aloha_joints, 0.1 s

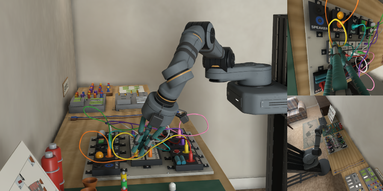R joints -12 -50 59 63 -56 82 4, 549 361 61, 39 -33 -86, 65 -55 52, 15. Torso joints 713. Camera 597 1640 515, -5 -98 -21, -100 6 -3
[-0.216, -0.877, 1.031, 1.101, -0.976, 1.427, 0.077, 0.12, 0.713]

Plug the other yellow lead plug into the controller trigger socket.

[-0.214, -0.875, 1.059, 1.096, -0.962, 1.403, 0.088, 0.00, 0.712]
